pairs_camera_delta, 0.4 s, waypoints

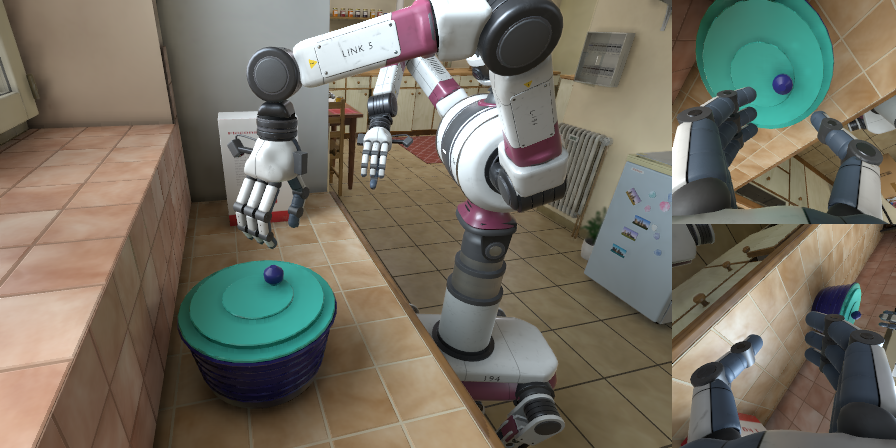R 101 -126 1043, -15 93 -34, -10 -36 -93, 47, tips 0 -33 145, 23 31 147, 0 31 147, -23 31 147. L -95 3 633, -6 91 41, 57 -31 76, 60, tips 0 39 145, 23 -37 146, 0 -38 146, -23 -38 147. Camera 567, 2 -89 -46

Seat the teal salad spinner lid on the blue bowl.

done
